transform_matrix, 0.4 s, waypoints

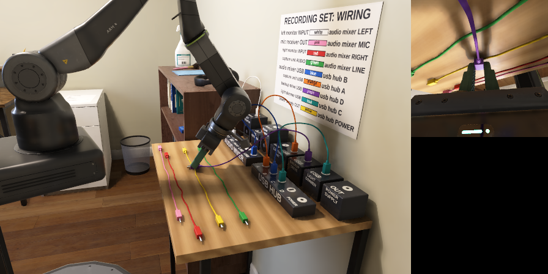R 433 -152 784, -36 37 -86, -73 -69 0, 15. Base. Camera 19 -835 1153, 52 79 -34, 84 -55 0
matrix: 0.588 -0.726 -0.358 0.433 -0.622 -0.688 0.373 -0.152 -0.517 0.004 -0.856 0.784; gripper: 0.015
base: 0.000 0.000 0.000

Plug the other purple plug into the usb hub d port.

matrix: 0.614 -0.707 -0.350 0.432 -0.597 -0.707 0.379 -0.152 -0.516 -0.024 -0.856 0.801; gripper: 0.000
